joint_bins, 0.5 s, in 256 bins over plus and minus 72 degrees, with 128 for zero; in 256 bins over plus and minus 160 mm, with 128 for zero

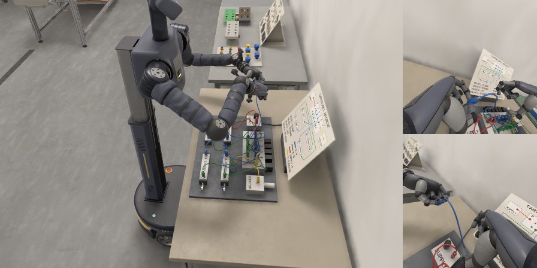R joints 64 24 -79 108 39 -57 57, 497 85 212, 0 29 -96, 83 54 16, 33, tips 16 12 116, 16 78 110, 7 43 74, -10 40 66, -21 39 60. L joints -8 39 4 109 95 -44 21, 482 222 202, 9 -94 -33, -99 -11 2, 2, tips 18 -34 107, 20 -57 108, 7 -45 63, -10 -43 56, -22 -42 51. Torso joints 780. Base. Camera 508 -1379 1250, -16 73 -66, 98 17 -4

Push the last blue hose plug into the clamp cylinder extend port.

125 106 132 114 120 135 138 43 129 133 128 129 121 128 128 128 128 128 128 128 128 128 128 128 128 128 128 128 128 128 2 128 128 128 128 128 128 128 128 128 128 128 128 128 128 128 128 128 128 128
